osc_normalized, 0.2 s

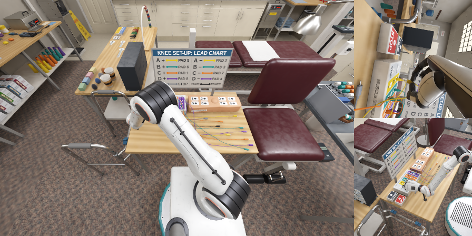R 684 317 145, 60 -67 -44, 78 61 14, 0, tips 26 54 154, 30 79 157, 9 64 88, -14 61 79, -31 60 72. Base. Head 0 54. Camera 14 159 864, 58 0 -81, 0 -100 0

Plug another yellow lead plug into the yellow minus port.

[0.059, -0.083, -0.048, -0.147, 0.032, -0.104, 1.00, 0.000, 0.000, 0.000, 0.000, 0.000, 0.000, 0.000, 0.000, 0.000, 0.000, 0.000, 0.000, 0.000, 0.000, 0.000, 0.000, 0.000, 0.000, 0.000, 0.000]
